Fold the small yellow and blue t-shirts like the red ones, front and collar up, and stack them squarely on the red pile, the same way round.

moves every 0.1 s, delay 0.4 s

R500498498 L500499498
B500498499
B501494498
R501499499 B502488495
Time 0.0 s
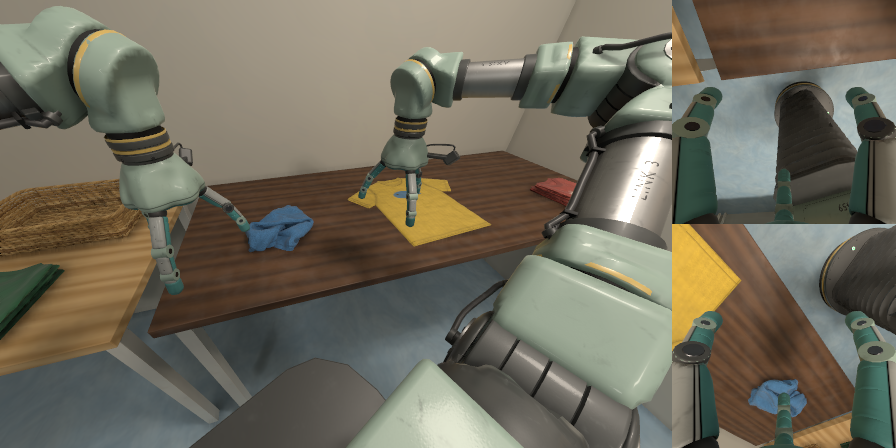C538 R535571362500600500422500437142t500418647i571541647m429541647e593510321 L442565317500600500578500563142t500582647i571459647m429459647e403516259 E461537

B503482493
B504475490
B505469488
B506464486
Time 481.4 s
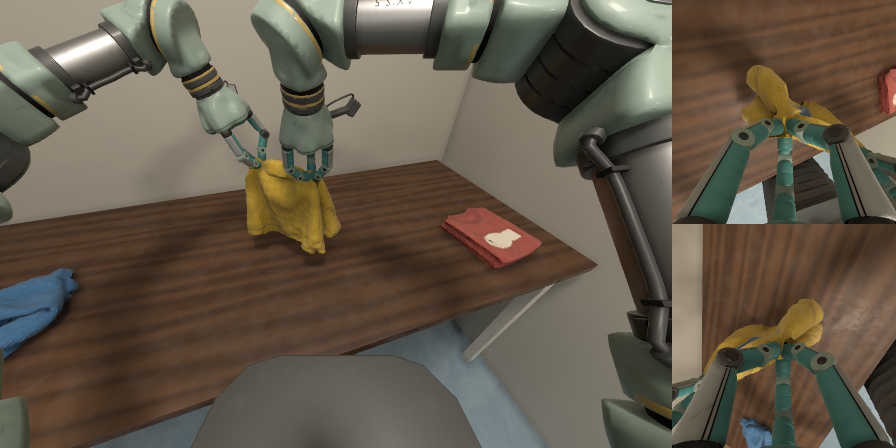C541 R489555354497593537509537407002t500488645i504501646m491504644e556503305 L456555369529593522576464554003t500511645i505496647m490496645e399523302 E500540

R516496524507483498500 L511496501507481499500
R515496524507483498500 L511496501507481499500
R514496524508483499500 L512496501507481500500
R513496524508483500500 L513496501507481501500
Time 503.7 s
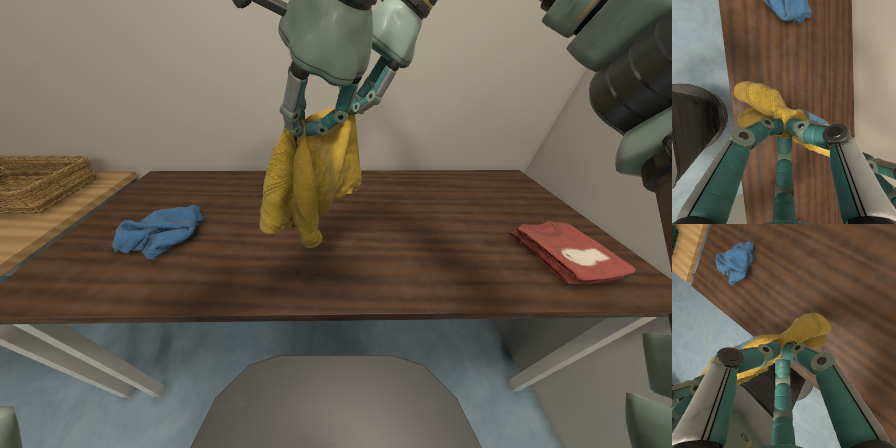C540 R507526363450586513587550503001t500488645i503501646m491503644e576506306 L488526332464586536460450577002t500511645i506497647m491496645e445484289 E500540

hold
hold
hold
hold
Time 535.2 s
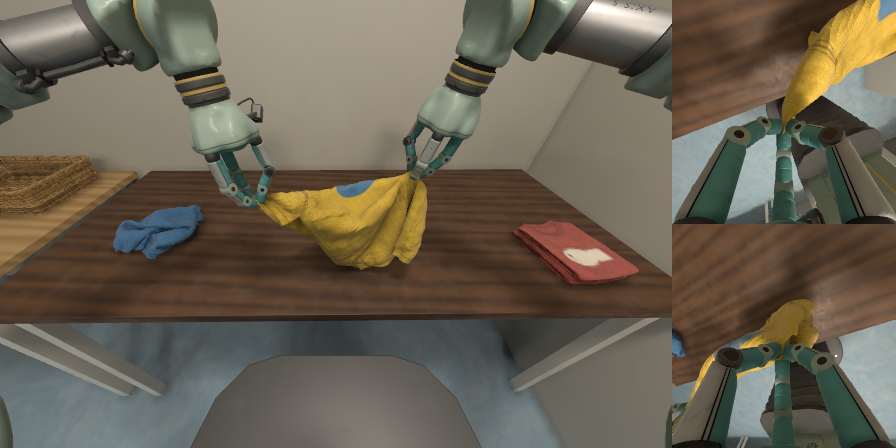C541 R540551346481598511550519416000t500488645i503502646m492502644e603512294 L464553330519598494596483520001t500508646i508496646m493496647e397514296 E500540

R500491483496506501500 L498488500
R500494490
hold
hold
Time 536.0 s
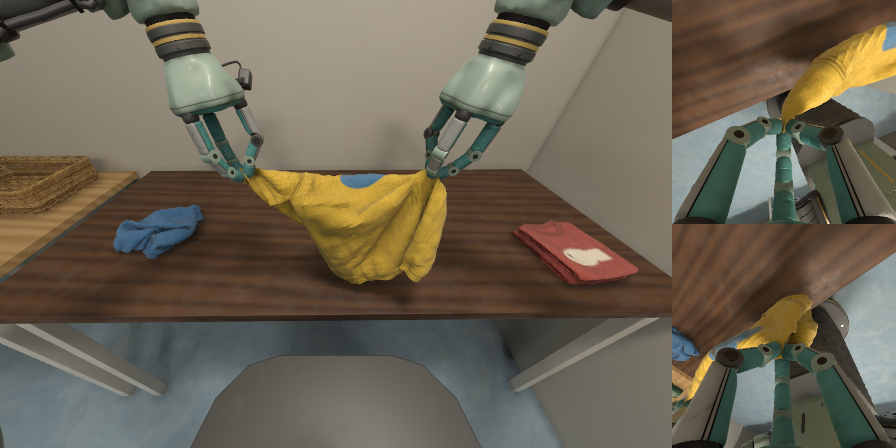C541 R541543332479598504533511406000t500488645i503502646m492502644e606508289 L462543331519598493597482518001t500508646i508495646m493496647e399509294 E500540

R499499499
hold
hold
hold
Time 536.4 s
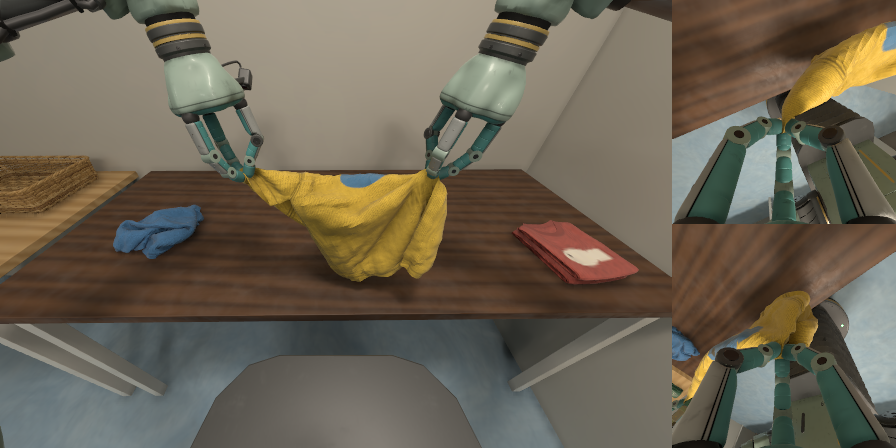C541 R541543331479598504533510406000t500488645i503502646m492502644e606508289 L462543331519598493597482518001t500508646i508495646m493496647e399509294 E500540

hold
hold
hold
hold
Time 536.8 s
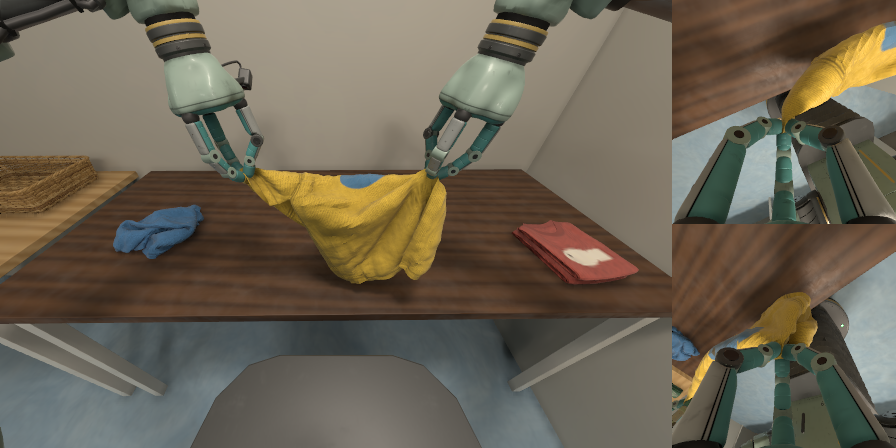C541 R541543332479598504533510406000t500488645i503502646m492502644e606508290 L462543331519598493597482518001t500508646i508495646m493496647e399509294 E500540

hold
hold
hold
hold
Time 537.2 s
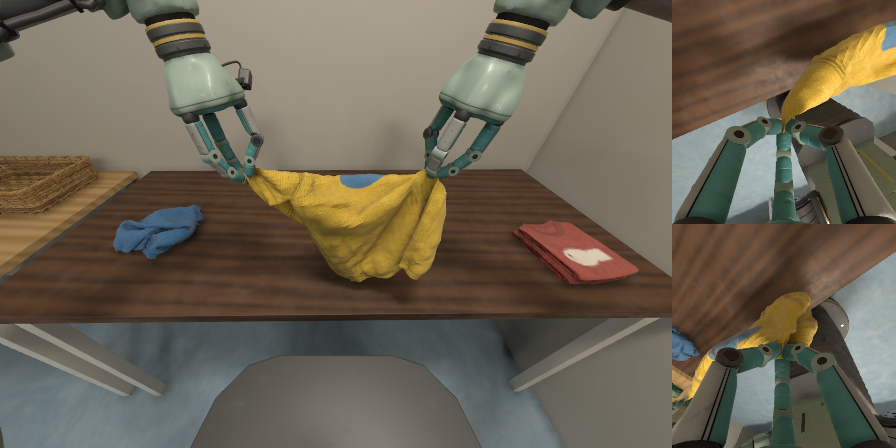C541 R541543332479598504533510406000t500488645i503502646m492502644e606508290 L462543331519598493597482518001t500509646i508495646m493496647e399509294 E500540

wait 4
R500500499 L500500499
R500504501501501500500 L499504502501500499500
R500510504502501500500e501503502 L499510504
R500518508e501507505 L499518509502500499500
R499524512503500499500e501512508 L500524512502500499500
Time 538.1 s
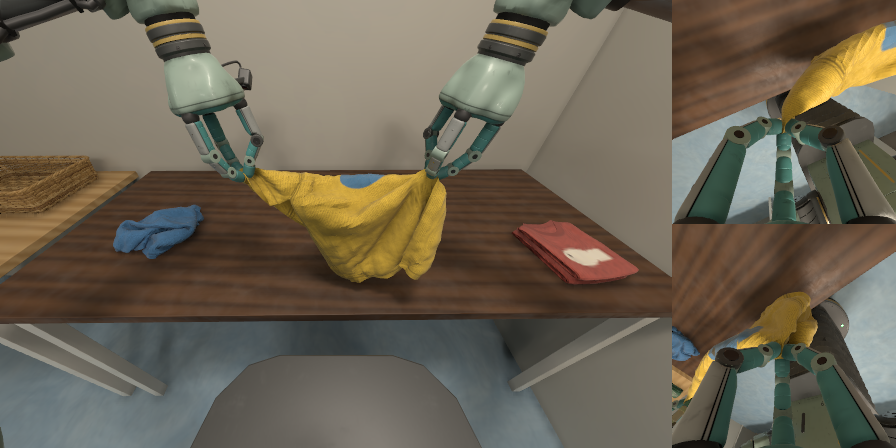C541 R541543332479598504533510406000t500488645i503502646m492502644e606508290 L462543331519598493597482518001t500508646i508495646m493496647e399509294 E500540

R499528516504500499500e501516511 L500528517503500499500
R499530520506501499500 L500529520504500499500
R500530523506501499500 L500529522504500499500
R500530524506501499500 L500528523504499498500
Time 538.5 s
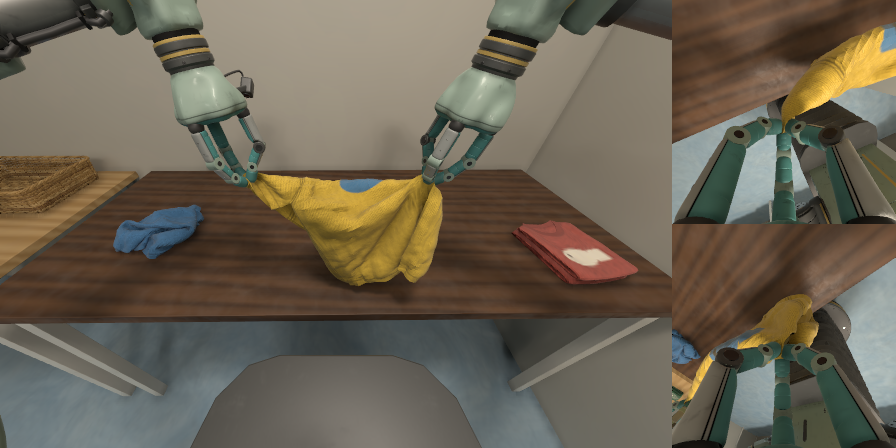C540 R541549334480598506533512406000t500488645i503502646m492502644e607511291 L462549334520598495596481518001t500508646i508495646m493496647e397512296 E500540

R499528525506501499500 L500527523504499498500
R499528526506501499500 L499526524
R499528526505501499500 L499526524503500499500
R499528527505501499500 L500525524503500499500
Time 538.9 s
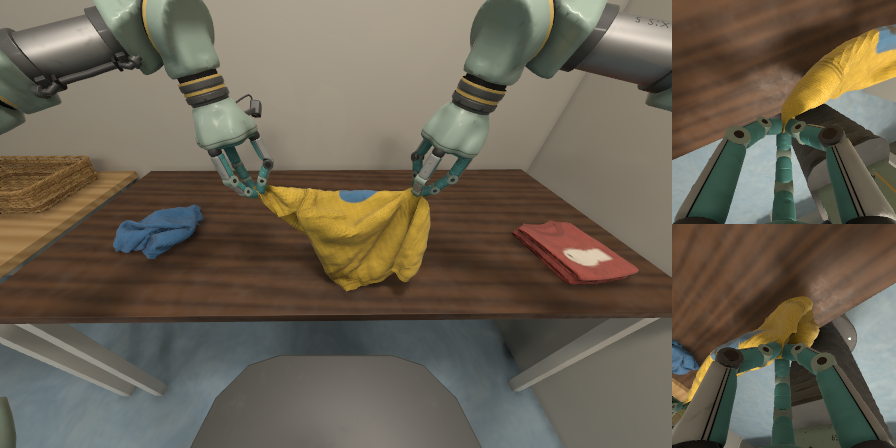C541 R540560342481597512532518407000t500488645i503502646m492502644e607516294 L462559342522598499596479517001t500508646i508495646m493496647e397519299 E500540

R499528527505500499500 L500525523503500499500
R499527527505500499500 L500524522503500499500
R499528526506501500500 L500523521503500499500
R499528526506501499500 L500523521503500499500
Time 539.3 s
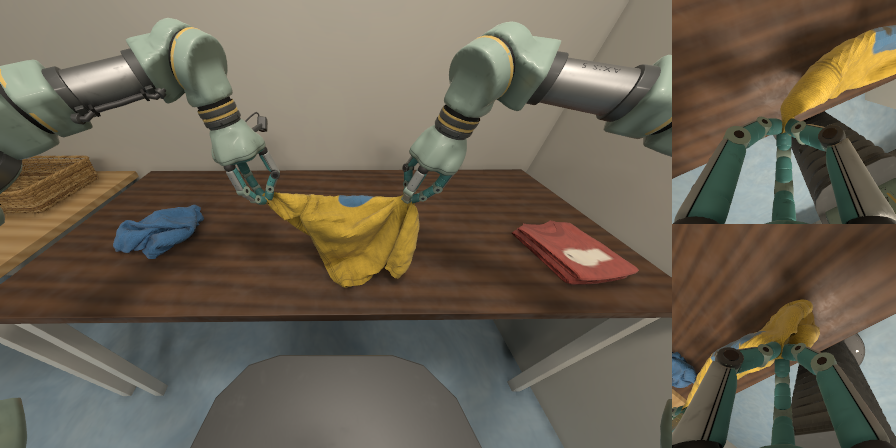C541 R540570352482597518532523408000t500488645i503502646m492502644e606522298 L462569351523597502596477517001t500508646i508495646m493496647e397525303 E500540

R499528526507501499500 L500522520504499499500
R499527526507501499500 L500522519
R499527526507501499500 L500521518503500499500
R499527526507501499500 L500520518503500499500
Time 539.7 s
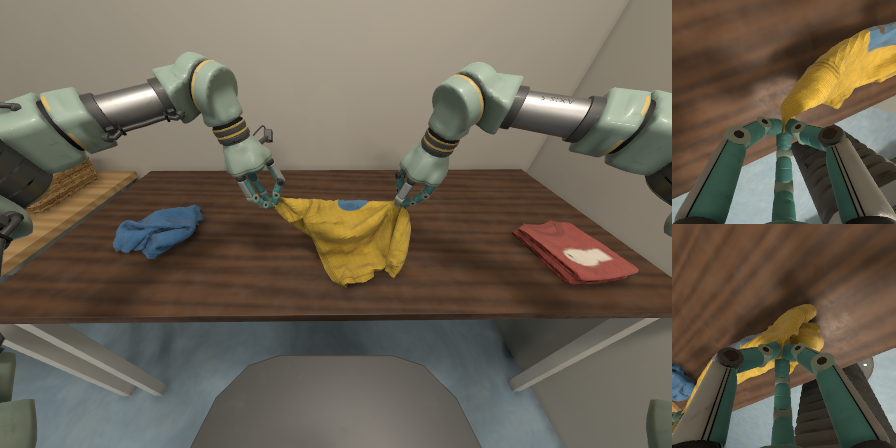C541 R540580362483596524532528409000t500488645i503502646m492502644e604528302 L462577359524597505595475516001t500508646i508495646m493496647e399530306 E500540

R499528526507501499500 L500520518503500499500
R498528527507501499500 L501520518503499499500
R499528527506501499500 L501520517503500499500
R499527527506500499500 L501519516503500499500i466520466
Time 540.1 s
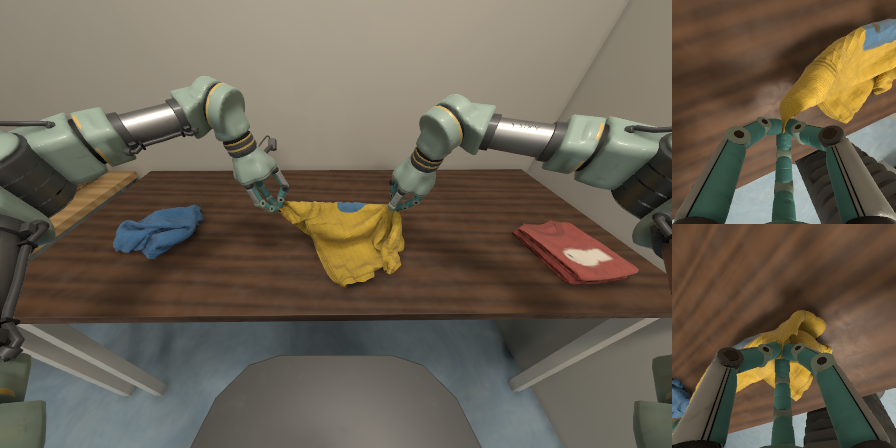C541 R539590371485594531531535412000t500488645i503502646m492502644e602534306 L462585366525596509595473516001t500508646i508495646m493496647e401535308 E500540

R499527527506500499500 L500518516503500499500
R499526526507500499500 L501517516503499499500
R499524524506501499500 L501516514503499499500
R499521521505501499500 L501514512
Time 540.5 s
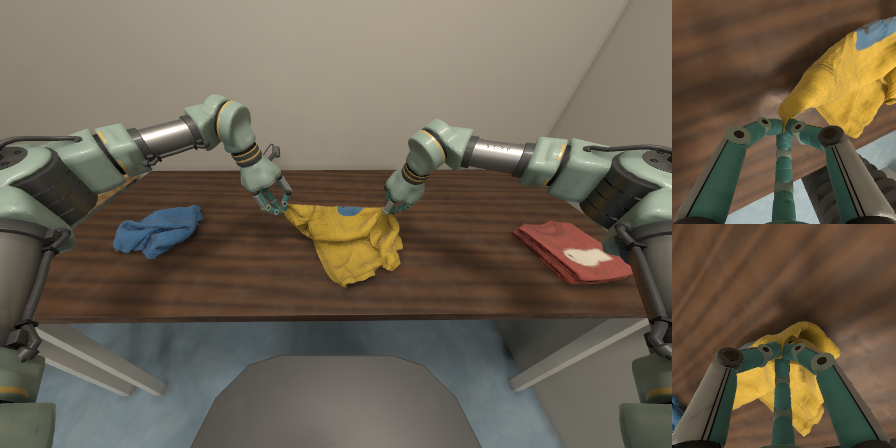C541 R539600381486591538531540414000t500488645i503502646m492502644e598541310 L462593372526596512595472515001t500509646i507495646m493496647e403540310 E500540

R499515516504501500500 L500510508502500500500
R499511510 L500506506
R500505505502500500500 L500503502
hold
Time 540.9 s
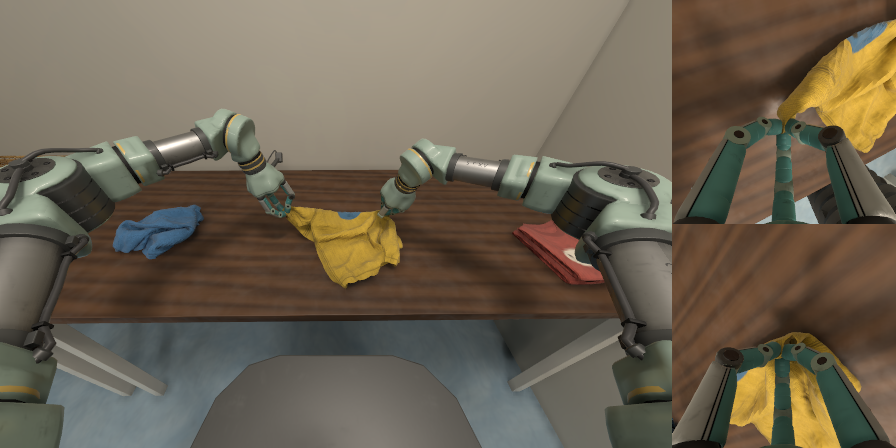C541 R539608389487589543531545416000t500488645i503502646m492502644e595547312 L463598377527595514594471515001t500509646i507495646m493496647e404544312 E500540

hold
hold
hold
R500500499t500526483i467481466m531485473
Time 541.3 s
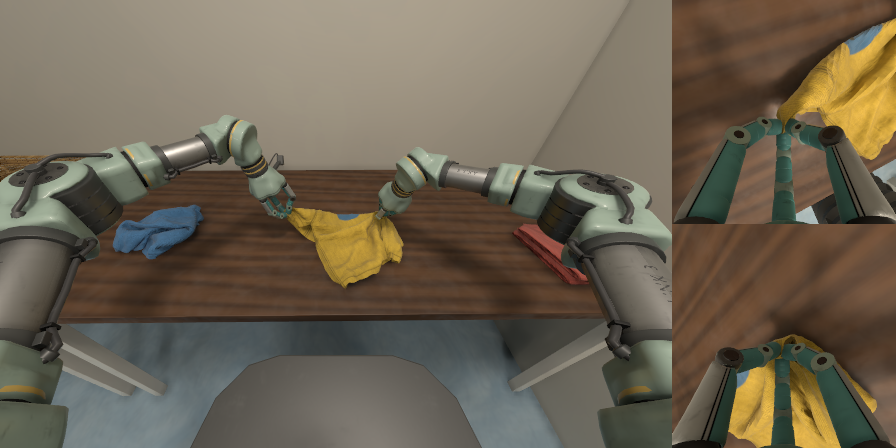C541 R539612393488588546531547418000t500488645i503502646m492502644e593551314 L463601380527595516594470515001t500509646i507495646m493496647e406546313 E500540

R501501499t500514491i481490482m518492486
R502502499t500496499i506504497m497504499
R503501499t500487502i519511501m486510503
R503501499t500485503i520512502m484511504
R504499499t500489502
R505497499t500497500i506504500m495503501
